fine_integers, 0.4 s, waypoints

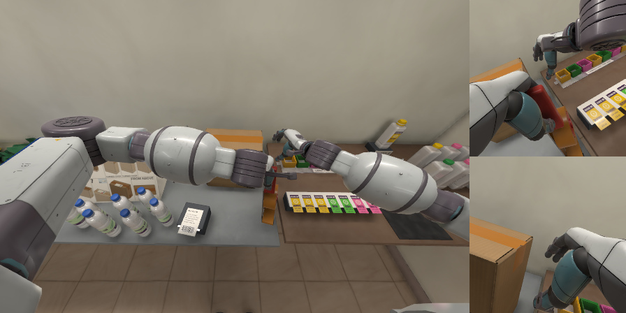R 684 -206 1023, 37 32 -87, 93 -6 37, 85, tips 21 6 153, 34 110 155, 9 111 155. L 481 -131 1029, -5 -26 -97, -99 15 1, 14, tips 22 -43 152, 34 -78 155, 8 -77 154. Base. Head 0 46. Camera 134 -1 1531, 70 0 -72, 0 -100 0
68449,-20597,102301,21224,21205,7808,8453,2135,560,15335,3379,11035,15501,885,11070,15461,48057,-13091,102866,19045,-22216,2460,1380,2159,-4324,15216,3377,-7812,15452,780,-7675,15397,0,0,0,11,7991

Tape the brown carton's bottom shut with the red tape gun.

68730,-18229,98634,22729,20078,8784,8468,2151,512,15335,3377,11053,15500,881,11062,15463,48076,-10857,97757,19309,-22017,2543,41,2695,-6825,14220,3082,-6087,14847,783,-6636,14973,3,-2,-1,38,8004
